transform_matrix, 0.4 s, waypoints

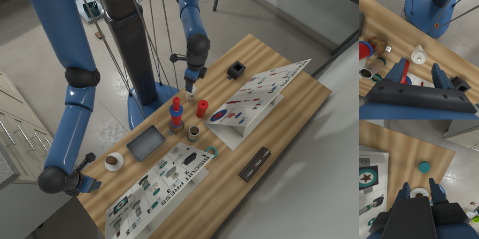R 392 -521 87, 0 1 -100, -85 -52 0, 52. L 320 56 152, 0 0 -100, -42 91 0, 68. Base. Camera 626 -281 842, -28 24 -93, 63 78 2
right matrix: 0.524 -0.851 -0.003 0.392 -0.851 -0.524 0.008 -0.521 -0.009 -0.001 -1.000 0.087; gripper: 0.052
left matrix: -0.909 -0.417 0.003 0.320 -0.417 0.909 0.000 0.056 -0.003 -0.002 -1.000 0.152; gripper: 0.068
base: 0.000 0.000 0.000

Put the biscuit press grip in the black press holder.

right matrix: 0.420 -0.908 -0.001 0.385 -0.908 -0.420 0.005 -0.553 -0.005 -0.002 -1.000 0.058
left matrix: -0.908 -0.419 0.003 0.320 -0.419 0.908 0.002 0.055 -0.003 0.001 -1.000 0.151
